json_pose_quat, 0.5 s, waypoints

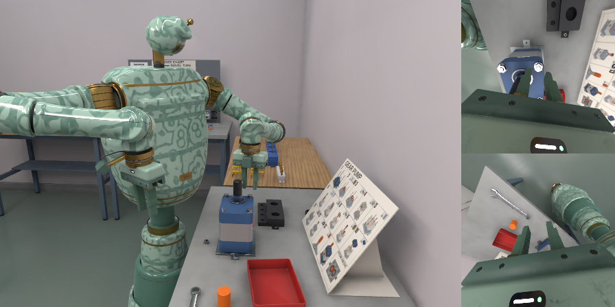R 338 -306 266, 1 8 -100, -100 0 -1, 33. L 340 118 196, 0 0 -100, 94 34 0, 26. Base. Camera 960 -741 621, -61 74 -28, 77 64 0
{"right": {"position": [0.338, -0.306, 0.266], "rotation": [0.032, -0.707, 0.706, 0.027], "gripper": 0.033}, "left": {"position": [0.340, 0.118, 0.196], "rotation": [0.000, -0.573, -0.820, -0.002], "gripper": 0.026}, "base": [0.000, 0.000, 0.000]}

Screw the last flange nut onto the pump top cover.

{"right": {"position": [0.291, -0.141, 0.174], "rotation": [0.136, -0.697, 0.691, 0.134]}, "left": {"position": [0.340, 0.118, 0.213], "rotation": [0.002, -0.573, -0.819, -0.001]}}
